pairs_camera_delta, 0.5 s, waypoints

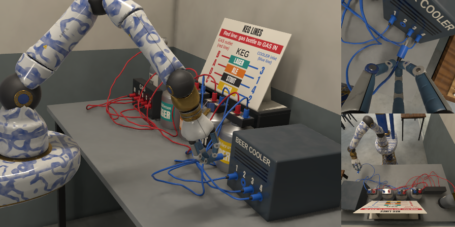R 107 127 1268, 33 81 48, 43 32 -84, 3, tips 0 -14 148, 5 4 148, -6 5 147. Base. Camera 1478, 6 -94 -33

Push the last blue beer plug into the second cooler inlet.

position x=+5 y=-11 z=+3 rotation rx=+0.4 ry=+0.2 rz=+0.4 grip=-3 thumb thumb_x=+0 thumb_y=+6 thumb_z=-2 index index_x=-7 index_y=-5 index_z=-4 middle middle_x=+4 middle_y=-4 middle_z=-3 | base forward=+0 left=+0 turn_left=+0.0
